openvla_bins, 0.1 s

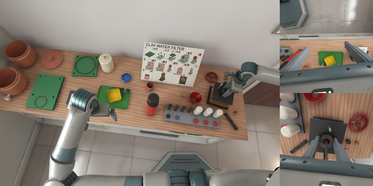R 547 -10 1114, 0 40 92, 32 -87 38, 49. L -190 128 862, 3 40 92, -100 1 3, 128. Base. Camera 1827, 0 -40 -92

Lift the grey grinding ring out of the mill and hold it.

128 128 128 128 128 128 77 128 127 130 129 130 129 255 128 128 128
